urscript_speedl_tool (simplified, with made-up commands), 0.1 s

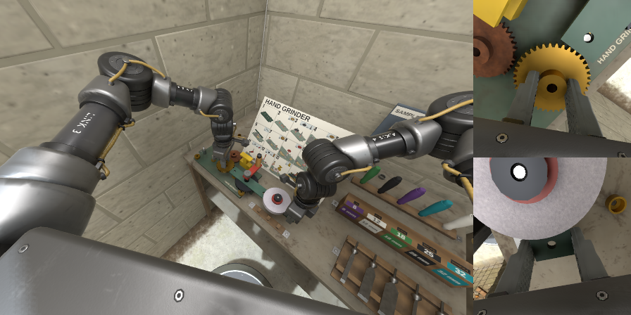R 200 558 209, 0 100 -1, 68 1 73, 40. L -50 548 442, 0 100 0, -34 0 -94, 29. Base. Camera 619, 0 76 65, 100 0 0

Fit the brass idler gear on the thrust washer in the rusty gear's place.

right: speedl(in_tool([0.000, 0.000, 0.000, 0.00, 0.00, 0.00]), a=5)
right: rq_move(186)
left: speedl(in_tool([0.004, 0.005, 0.025, 0.00, 0.00, 0.00]), a=5)
left: rq_move(255)
set_base([0.000, 0.000, 0.00])
